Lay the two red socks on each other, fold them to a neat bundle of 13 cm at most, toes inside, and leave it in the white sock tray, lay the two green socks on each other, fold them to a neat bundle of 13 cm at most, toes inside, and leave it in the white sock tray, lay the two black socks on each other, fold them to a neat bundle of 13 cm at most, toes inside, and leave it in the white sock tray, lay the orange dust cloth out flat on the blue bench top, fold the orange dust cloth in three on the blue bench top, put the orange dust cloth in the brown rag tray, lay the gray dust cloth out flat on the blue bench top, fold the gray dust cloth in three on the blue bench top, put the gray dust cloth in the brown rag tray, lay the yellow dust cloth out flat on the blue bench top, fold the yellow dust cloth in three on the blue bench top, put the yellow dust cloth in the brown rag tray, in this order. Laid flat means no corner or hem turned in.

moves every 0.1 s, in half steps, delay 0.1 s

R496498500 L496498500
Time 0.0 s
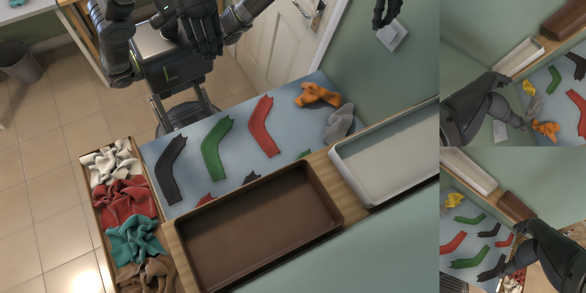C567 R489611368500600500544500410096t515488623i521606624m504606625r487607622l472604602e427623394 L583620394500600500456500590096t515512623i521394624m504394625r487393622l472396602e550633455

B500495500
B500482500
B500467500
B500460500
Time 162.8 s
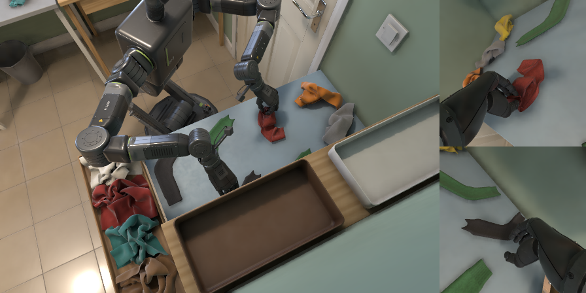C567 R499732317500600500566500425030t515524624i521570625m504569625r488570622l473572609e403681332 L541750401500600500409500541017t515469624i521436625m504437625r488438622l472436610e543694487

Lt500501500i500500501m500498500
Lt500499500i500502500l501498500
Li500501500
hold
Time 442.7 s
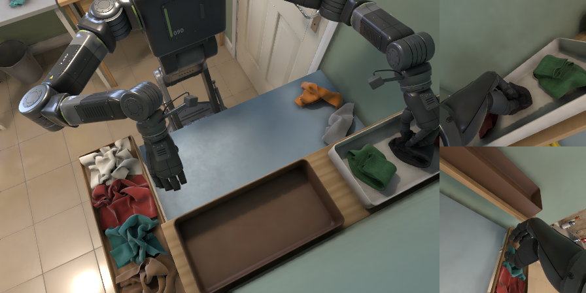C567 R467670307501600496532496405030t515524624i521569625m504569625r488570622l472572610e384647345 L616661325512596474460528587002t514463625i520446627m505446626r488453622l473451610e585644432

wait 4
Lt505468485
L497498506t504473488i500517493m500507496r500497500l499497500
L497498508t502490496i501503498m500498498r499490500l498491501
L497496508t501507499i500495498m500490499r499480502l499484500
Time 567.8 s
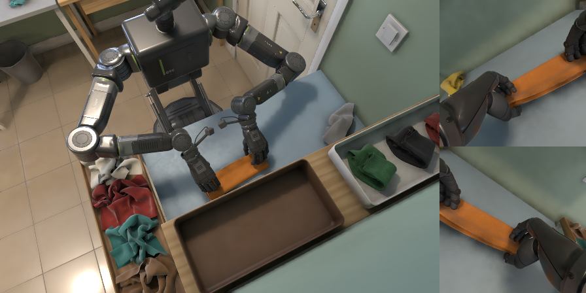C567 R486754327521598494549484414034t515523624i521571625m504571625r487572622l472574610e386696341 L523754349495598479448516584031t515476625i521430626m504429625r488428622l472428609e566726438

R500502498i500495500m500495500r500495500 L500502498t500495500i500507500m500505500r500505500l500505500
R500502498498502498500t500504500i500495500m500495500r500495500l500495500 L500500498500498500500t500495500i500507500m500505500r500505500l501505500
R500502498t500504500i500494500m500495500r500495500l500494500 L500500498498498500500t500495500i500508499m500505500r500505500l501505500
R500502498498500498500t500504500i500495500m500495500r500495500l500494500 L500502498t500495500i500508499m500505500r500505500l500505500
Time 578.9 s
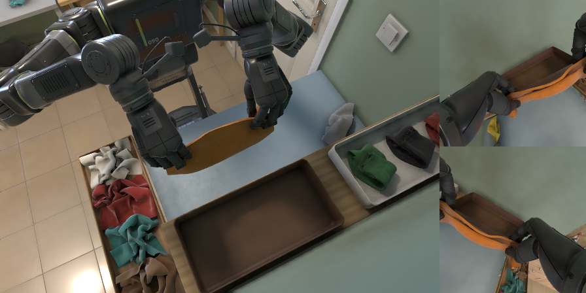C567 R476629302521597492541484410005t516534625i523553626m505553626r488545621l472549609e383618336 L515629320494597479454516587003t518465625i525447626m505446626r488456620l472451609e544641398

hold
hold
hold
hold
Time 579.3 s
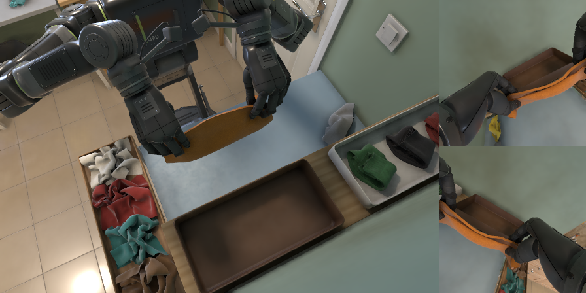C567 R476626309522597490541482411005t516534625i523553626m505553626r488545621l472549609e384618337 L515626327494597477454518587003t518465625i525447626m505446626r488456620l472451609e544641399

hold
hold
hold
hold
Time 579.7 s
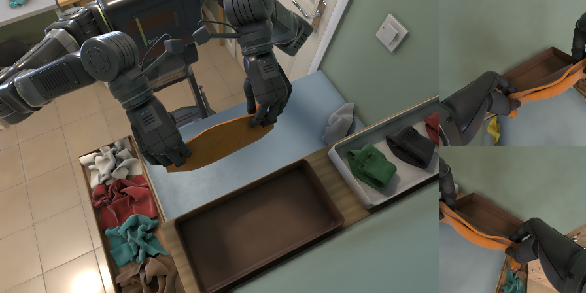C567 R476628305521597491541483410005t516534625i523553626m505553626r488545621l472549609e384618336 L515628324494597478454517587003t518465625i525447626m505446626r488456620l472451609e544641399

hold
hold
hold
hold
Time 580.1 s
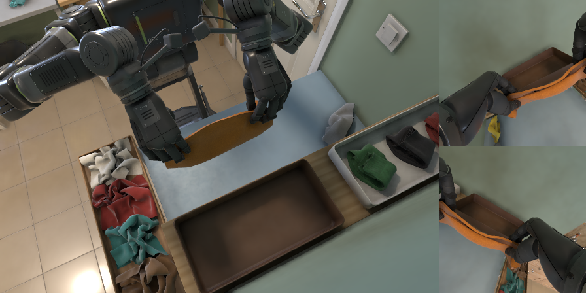C567 R476627306522597491541483410005t516534625i523553626m505553626r488545621l472549609e384618336 L515627325494597477454518587003t518465625i525447626m505446626r488456620l472451609e544641399

hold
hold
hold
hold
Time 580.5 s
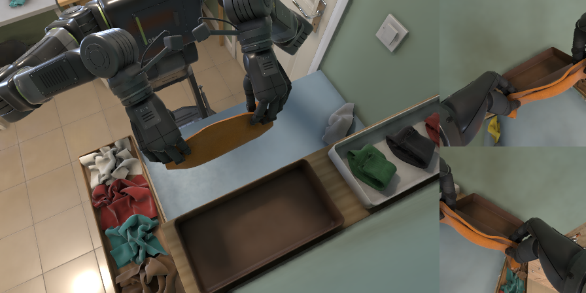C567 R476627306521597491541483410005t516534625i523553626m505553626r488545621l472549609e384618337 L515627325494597477454517587003t518465625i525447626m505446626r488456620l472451609e544641399

R507498489498500498500 L507498489498500500500
R515500471496502498500 L515498471496500500500
R523500456494502495500 L523500456494500499500
R528500447494502495500 L528500447492500499500
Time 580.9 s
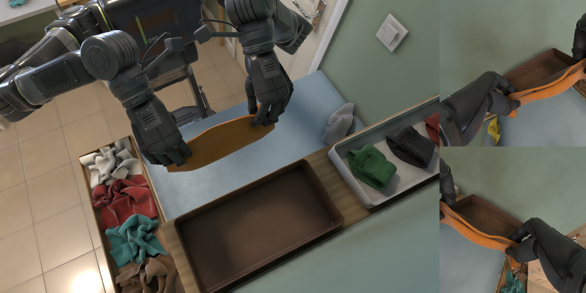C567 R478627302523597489540481410005t516534625i523553626m505553626r488545621l472549609e386619336 L517627321494597476454519587003t518465625i525447626m505446626r488456620l472451609e543641398

R528500443493502493500 L530500443490500497500
R528498443493502493500 L530498443488498497500
R528498445493502493500 L528498447490498497500
R526500446493504493500 L528498449490498499500
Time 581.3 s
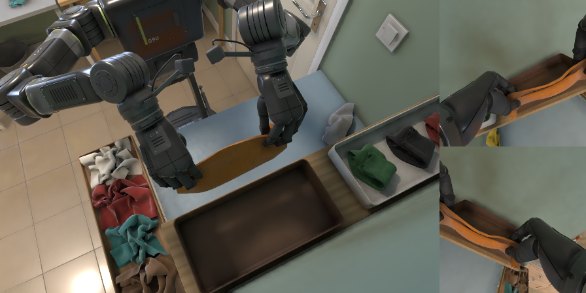C567 R483628291526596486539476411005t516534625i523553626m505553626r488545621l472549609e390620335 L523628310495596471454523586003t518465625i525447626m505446626r488456620l472451609e541640397

R525502450491504493500 L527500451490500499500
R525500450491502493500m500490495 L527502451488500499500
R525502452493502493500 L525504452488498499500
R525504452493502493500 L525506452488498497500
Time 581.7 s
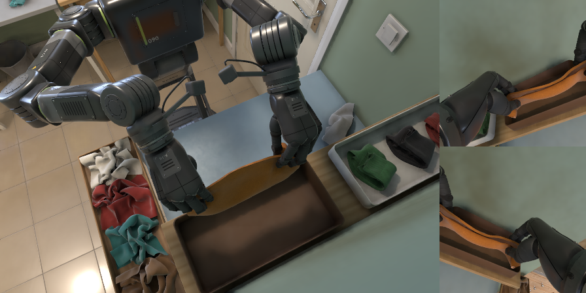C567 R489628280529594481536471411004t516534625i523553626m505554626r488545621l472549609e396621335 L528628299496594466454529584003t518464625i525447626m505446626r488456620l472451609e538640395

R525510452491502493500 L525510452490498497500
R525512452491502493500 L527512453488498499500
R525516454491502493500 L525516454488498499500
R523518458491502493500 L523520458490498499500
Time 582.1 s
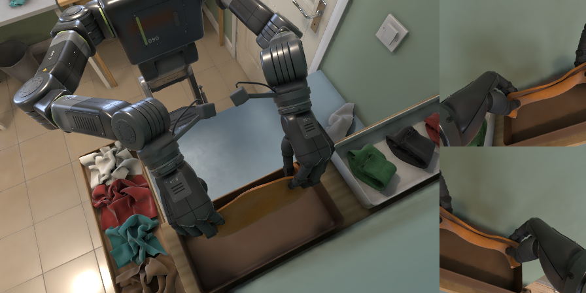C567 R494630270533591476534465413004t516534625i523554627m505554626r488545621l472549609e402624335 L533630289498591459453535581003t518464625i525447626m505446626r488456620l472451609e535639393

R520520464493502493500 L520522464490498497500
R515522469494502495500 L515520471492498497500
R513522477 L513522477494498499500
R510524485496502498500 L510522483
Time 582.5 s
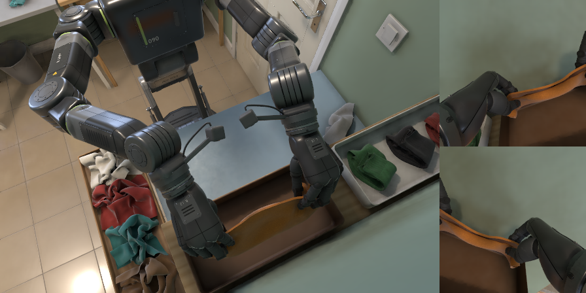C567 R499635261536589472531460414004t516534625i523554627m505554626r488545621l472549609e409628335 L538635280499589454453540578003t518464625i525447626m505446626r488456620l472451609e531640391

R507526487 L507526487496498500500
R507530489496502498500 L507528491
R507530491 L505532492496500500500
R505532494498500498500 L507532493
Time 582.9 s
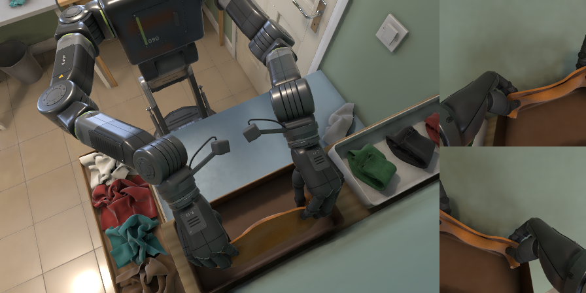C567 R500640258537588470530458414004t516534625i523554627m505554626r488545621l472549609e410630334 L539640276500588453452541577003t518464625i525447626m505446626r488456620l472451609e530642390

R503530494 L505530494
R502528498 L502528498
R500526502 L500526502e506512505
R499522506 L499522506
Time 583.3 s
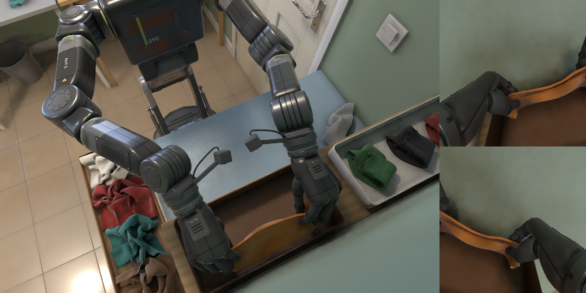C567 R501648256538588470530458414004t516535625i523554627m505554626r488545621l472549609e410634334 L540647274500588452452542577003t518464625i525447626m505446626r488456620l472451609e531647390

R497518508500500500500 L497520510500500500500
R497518510502500502500 L495518512502500500500
R495516512 L497516512504500500500
R493514513504498502500 L495514513504502500500
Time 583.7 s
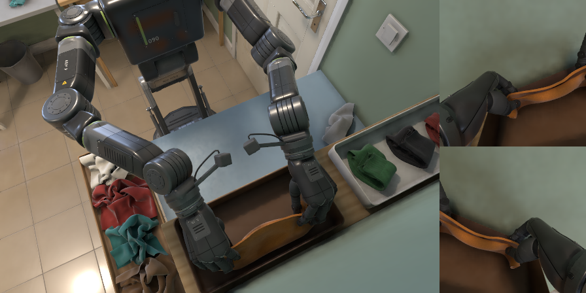C567 R501652257537588470530458414004t516534625i523554627m505554626r488545621l472549609e409636333 L540652276500588452452542577003t518464625i525447626m505446626r488456620l472451609e533650391

R493514513504498502500 L495514513504502500500
R495512513504498504500 L495512513506502501500
R495512513506500505500 L495512513506502501500
R495510513506498505500 L492512515508502501500
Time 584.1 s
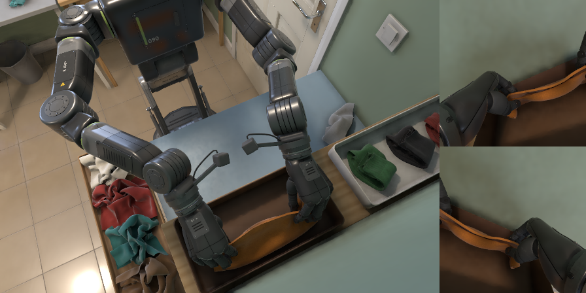C567 R500655259536589473532461414004t516534625i523554627m505554626r488545621l472549609e407636333 L539655277499589455453539579003t518464625i525447626m505446626r488456620l472451609e534651392

R494510515505498507500 L492510515508502503500
R492510515507498507500 L492510515510502503500
R492508515507498507500 L494510515510502501500
R492508515507498507500 L494508515510502501500
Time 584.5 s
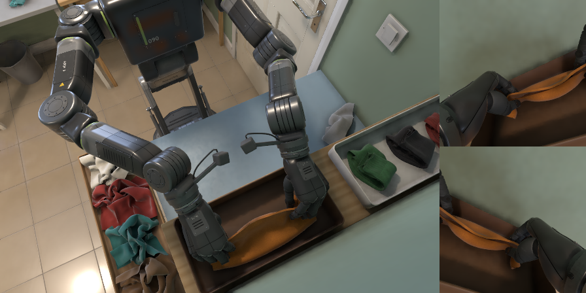C567 R499658261532592477534466412004t516534625i523554627m505554626r488545621l472549609e406637333 L538658280497592460453534582003t518464625i525447626m505446626r488456620l472451609e534652392

R494506515507498507500 L493506513508502501500
R494506515507498507500 L492506515508502501500
R494506515507498507500 L494506515510502501500
R495506513506498505500 L494508515510502503500
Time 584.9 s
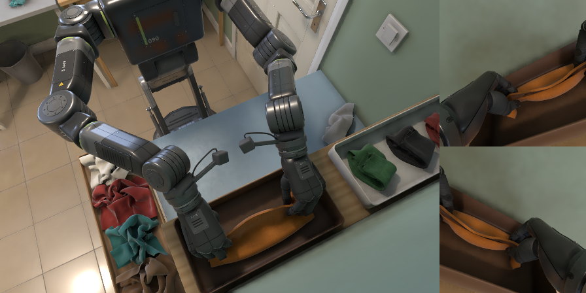C567 R497660264528594482537472411004t516534625i523553626m505554626r488545621l472549609e406636333 L536660282496594466454529584003t518464625i525447626m505446626r488456620l472451609e534652392

R495506513506498505500 L495506513510502503500
R495506512506500505500 L495504512508502501500
R497504512506500505500 L495502510506500501500
R497502510504500504500 L495502508504500500500
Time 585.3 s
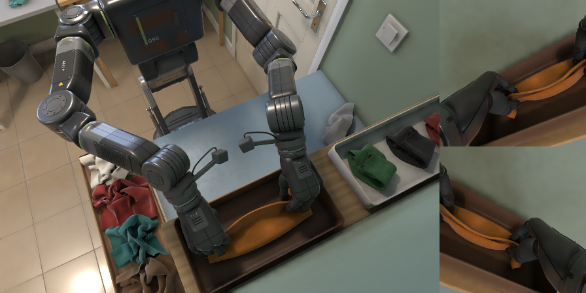C567 R496661266525596487538478410004t516534625i523553626m505553626r488545620l472549609e406636333 L535661285495596473455522586002t518464625i525447626m505446626r488456620l472451609e534651392

L497500506
hold
hold
hold
R500498504502500500500t503533486i497481492 L499498506502500500500
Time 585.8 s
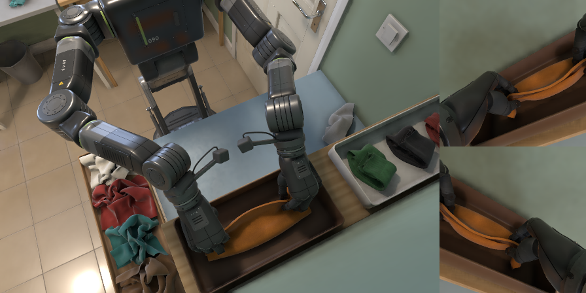C567 R496662267523596488539479410004t516534625i523553626m505553626r488545620l472549609e406636333 L535662285494596474455521587002t517464625i525447626m505446626r488456620l472451609e534651392

R499498506t501524491i497488495m500496497r499505501l499505501 Lt500477490i495511495m499504497r500494501l499495501
R497498508502498502500t500505497i499503498m499507499r499513501l499513501 L497498508504500500500t498496497i496497499m499493499r499486502l499488501
R495498508504498502500t500492500i502513500m500510500r499522502l500520501 L497498510504502502500t498509500i498487500m499486500r499477503l500482500
R495496508504500502500t500490500i501514500m500512500r500518501l501516500 L497496510504502502500t499511500i498489499r500482501
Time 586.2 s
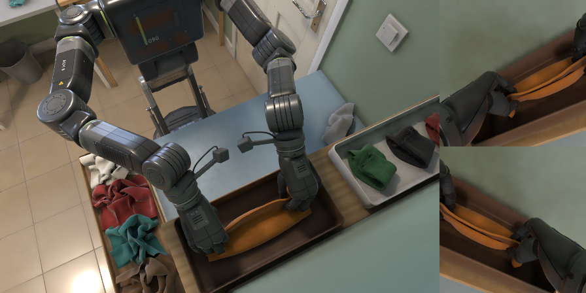C567 R495662268522597490540481410010t515534624i521558626m504559625r487556621l471560610e406635333 L534662286494597476455519587010t515465624i522442626m504440625r487444622l471440610e534651392

R497494508504500502500t500489500i501513499m500512500r501512500 L497494508504500502500t499512500i498487499m500489500r501488499l501493499
R499494510504500502500t500495500i500506499m500510500r501510499l501504499 L497492508504500500500t500506500i499493500m500496500r501490499l501495499
R497494510504500502500t500499500i500501499m500503500r500504500 L497494508504500500500t500501500i500497500m500499500r500496500
R497492508504498502500t500501500m500499500r500501500 L497494510504502500500i500501500r500499501
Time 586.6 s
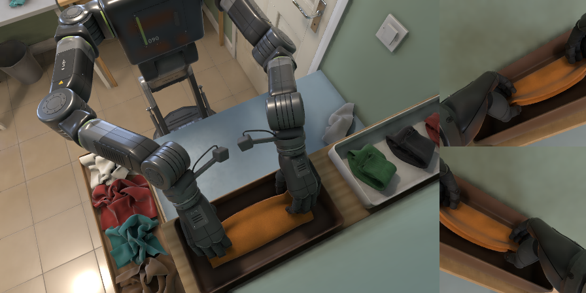C567 R495661269521597492540484410032t515524624i521570625m504571625r488570621l472570609e407635333 L534661287493597479455516588031t515476624i521430625m504430625r488429621l472431609e533650392

R497492508504498502500i500498500m500497500 L495494510504502502500m500501500r500502500
R497490508504500502500r500498500 L497492508504500502500i500501500r500502500
R497490508504500502500 L497490506506500503500
R499486506504498502500 L497486506
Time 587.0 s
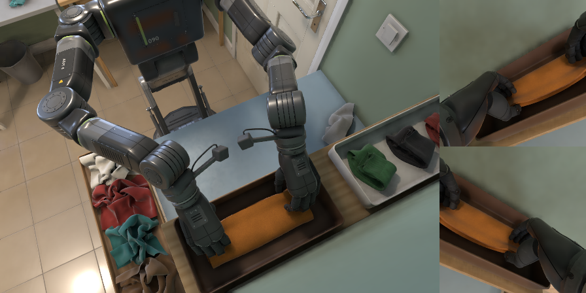C567 R494660270519598495541487410029t515525624i521568625m504569625r488569621l473571609e407634333 L534660288491598482455513589028t515475624i521432625m504431625r488431621l473430609e533649392

R499486506504498502500 L499486508504502502500
R497484508504500502500 L499486508504502502500
R497484508504500500500 L499484508504500502500
R497484506502500500500 L497482506
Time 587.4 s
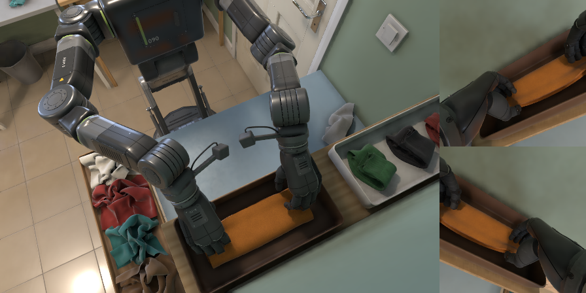C567 R494658270518598498542490410028t515525624i521568625m504568625r488569621l473571609e409632334 L533658289490598485456509589028t515475624i521432625m504431625r488431621l473430609e532646391

R497482506 L495482506
R497480506 L497480506
R497478508 L499478508
R497476508 L499476508
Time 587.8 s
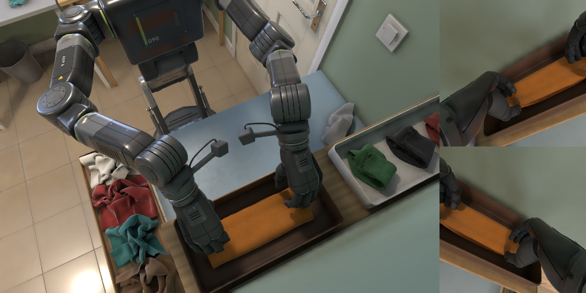C567 R494654271518598498542491410028t515525624i521568625m504568625r488569621l473571609e409630334 L533654290489598485456509589028t515475624i521432625m504431625r488431621l473430609e531643390

R497474508 L497474508
R497472508 L497472508
R497472508 L497472508
R497468508 L497470510
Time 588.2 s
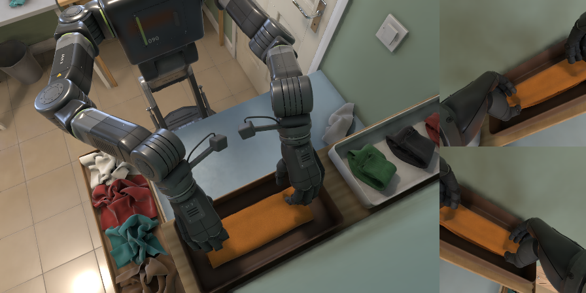C567 R493649272518598498542491410028t515525624i521568625m504568625r488569621l473571609e409628335 L532649290489598485456509589028t515475624i521432625m504431625r488431621l473430609e530640390

R497468510 L497468512
R497468512498500500500 L497468512498500498500
R497468512 L495468512
R497474510 L497474510
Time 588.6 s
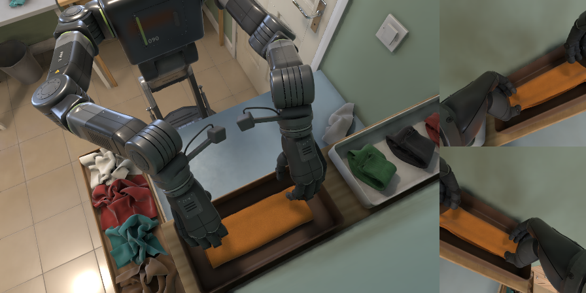C567 R493643273518598498542490410028t515525624i521568625m504568625r488569621l473571609e409625335 L532644292490598484456510589028t515475624i521432625m504431625r488431621l473430609e530637390

R497480508 L497480508498500500500
hold
L500494504
hold
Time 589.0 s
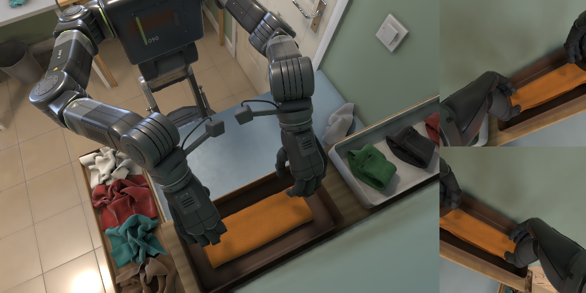C567 R492641274518598498542490410028t515525624i521568625m504568625r488569621l473571609e409623336 L531641292490598484456510589028t515475624i521432625m504431625r488431621l473430609e530636391

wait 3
L499498506
hold
hold
L500498504
hold
hold
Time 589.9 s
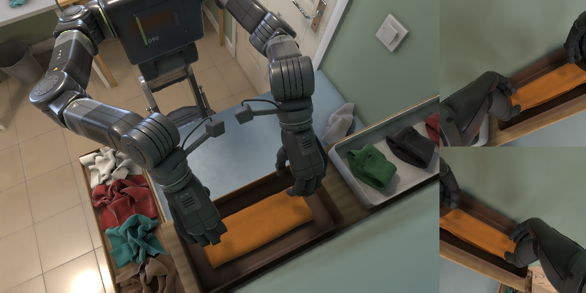C567 R492641274518598498542490410028t515525624i521568625m504568625r488569621l473571609e409623336 L531641293491598484456510589028t515475624i521432625m504431625r488431621l473430609e530636391

R491490511498500498500 L498492516
R482484520 L495484528
R471476531496502498500 L492476541498500500500
R467474541 L489474549496500498500e534508518
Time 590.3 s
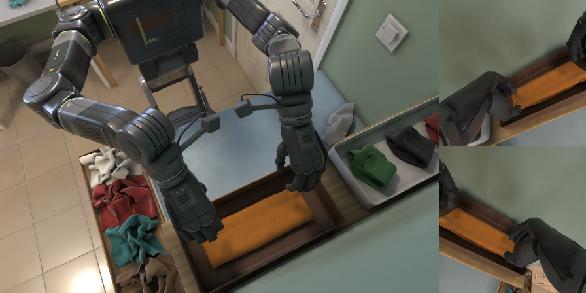C567 R490639277519598496541489410028t515525624i521568625m504568625r488569621l473571609e404623335 L531639296491598483456511589028t515475624i521432625m504431625r488431621l473430609e533638392

R465474545496500500500 L488474555
R467476547 L486476557498500500500
R471478547498500500500 L482480554498500500500
R473484549498500498500 L478486552498500500500
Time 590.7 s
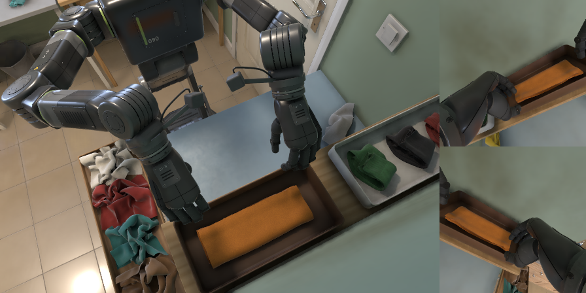C567 R483635284520598494541486410028t515525624i521568625m504568625r488569621l473571609e396622335 L528635306492598481456514589028t515475624i521432625m504431625r488431621l473430609e539639396

R474486552 L476488552498500500500
R472486553498500500500 L476486552498500500500
R474486554498500500500 L474486554
R474488554498500500500 L474488554498500498500
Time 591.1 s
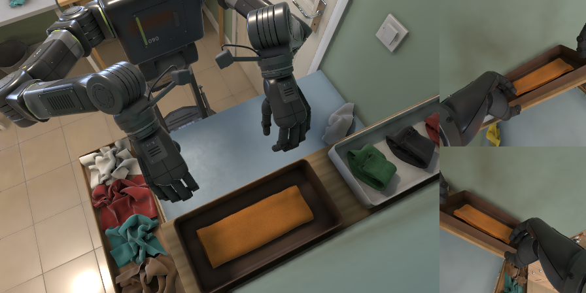C567 R478632295521597492540484410028t515525624i521568625m504568625r488569621l473571609e386621335 L523632317493597479455516588028t515475624i521432625m504431625r488431621l473430609e544643399

R477492550 L474492552
R479494546498500500500 L477494546
R482496536 L484496537500500500500e509498507
R487496527 L489496527e513494511
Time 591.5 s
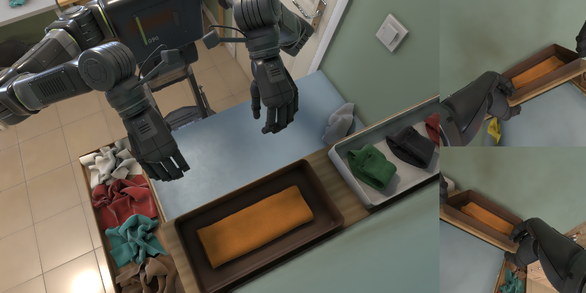C567 R473631303521597490540482410028t515525624i521568625m504568625r488569621l473571609e380620336 L519631325494597478455517588028t515475624i521432625m504431625r488431621l473430609e546644401

R494498517 L494498515e507496507
L497498508e502500502
R500498504 Le498498498
hold
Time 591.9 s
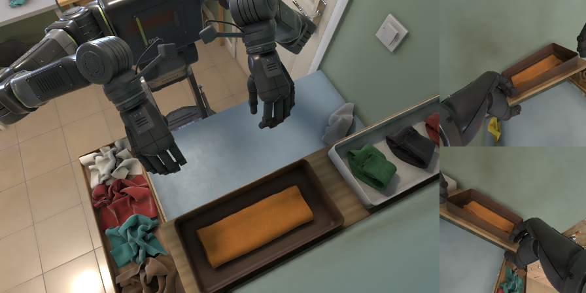C567 R473631305521597491540483410028t515525624i521568625m504568625r488569621l473571609e380621336 L518631327494597478455517588028t515475624i521432625m504431625r488431621l473430609e547644402

hold
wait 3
R502496504
hold
hold
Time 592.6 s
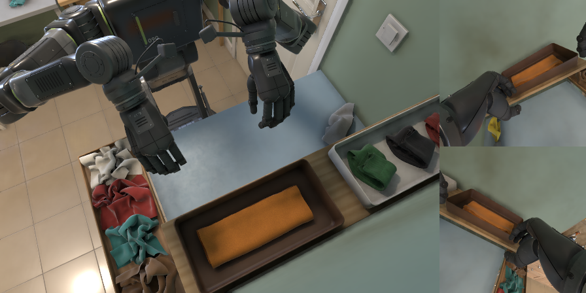C567 R473631305521597491540483410028t515525624i521568625m504568625r488569621l473571609e380620336 L518631327494597478455517588028t515475624i521432625m504431625r488431621l473430609e547643402

hold
B497500500
B488502500
B475505500
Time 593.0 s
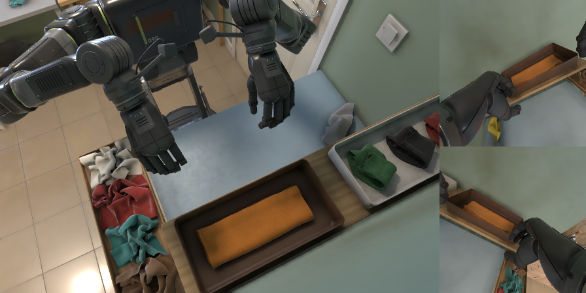C567 R472632306521597491540483410028t515525624i521568625m504568625r488569621l473571609e379620338 L517632328494597478455517588028t515475624i521432625m504431625r488431621l473430609e547643404

B462507500
B452508500
B444510500
B441511500
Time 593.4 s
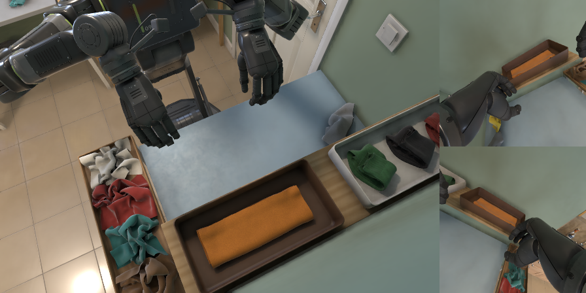C567 R466631327521597491540482410028t515525624i521568625m504568625r488569621l473571609e373620358 L511631349494597478456517588028t515475624i521432625m504431625r488431621l473430609e541643423

B439511500
R505502494 B442510500
B447509500
B455508500
